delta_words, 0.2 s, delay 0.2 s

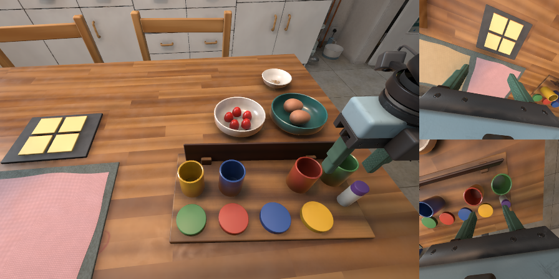R 228 268 172, 0 100 1, 100 0 2, 58. L -437 181 260, 0 100 1, 98 0 19, 87. Base. Head 0 50. Camera 401, 0 77 64, 100 0 0

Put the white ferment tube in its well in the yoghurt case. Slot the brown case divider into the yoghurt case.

R right 46 down 14 near 11 tipaway 0 close 3 L tipaway 0 B500500500
